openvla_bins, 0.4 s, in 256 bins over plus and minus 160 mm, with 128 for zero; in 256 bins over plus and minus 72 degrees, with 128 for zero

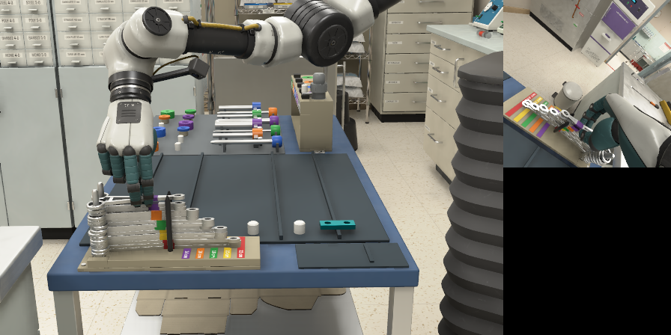R -158 41 934, 2 95 31, 6 31 -95, 6, tips 15 37 124, 23 57 125, 7 58 125, -10 42 56, -22 42 51. Base. Camera 426, -1 -95 -31

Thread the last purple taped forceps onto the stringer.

128 129 128 128 128 128 0 128 128 128 129 128 128 128 128 128 128 129 127 128 128 128 128 128 128
